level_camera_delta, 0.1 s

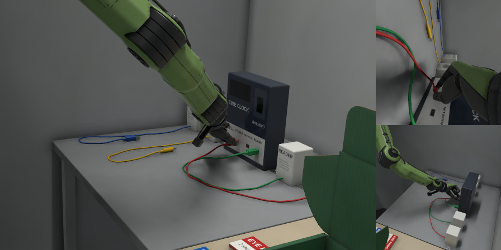R 129 434 1316, 66 64 39, -50 -1 87, 3, tips 13 33 125, 16 57 126, 7 45 63, -10 43 55. Base. Camera 484, 1 29 96, 100 -4 0

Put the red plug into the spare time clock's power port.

R501500500500500500504t500497499i499503499m500500500r500500500 B500500500
